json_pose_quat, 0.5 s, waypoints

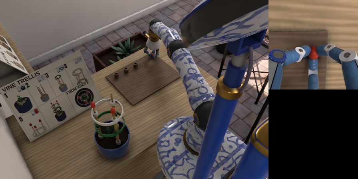R 715 -270 31, 20 -8 -98, -51 -86 -3, 12, tips 0 -14 146, 13 7 146, -13 7 146. Base. Camera -258 543 1101, 56 -38 -74, -60 -80 -5
{"arm": {"position": [0.715, -0.270, 0.031], "rotation": [0.013, 0.958, -0.263, 0.110], "gripper": 0.012, "thumb": [0.000, -0.014, 0.146], "index": [0.013, 0.007, 0.146], "middle": [-0.013, 0.007, 0.146]}, "base": [0.000, 0.000, 0.000]}

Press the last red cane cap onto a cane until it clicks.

{"arm": {"position": [0.715, -0.270, 0.062], "rotation": [0.013, 0.958, -0.263, 0.111], "gripper": 0.000, "thumb": [0.000, -0.004, 0.141], "index": [-0.001, -0.001, 0.137], "middle": [0.000, 0.000, 0.138]}}
